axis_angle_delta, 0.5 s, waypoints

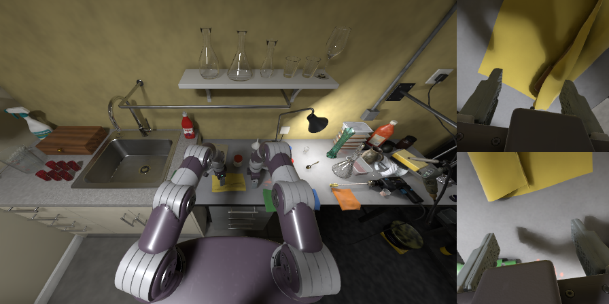R 541 -158 851, -1 0 -100, 100 1 -1, 91. L 544 55 859, 0 0 -100, -90 -44 0, 74. Base. Head 0 48. Camera 23 -1 1698, 67 0 -75, 0 -100 0

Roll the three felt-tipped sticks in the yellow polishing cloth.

right position: 0.4 -0.1 0.0; rotation: 0.13 0.99 -0.06 0.1
left position: -1.4 -2.4 0.3; rotation: 0.01 0.05 1.00 18.7; gripper: 8.6
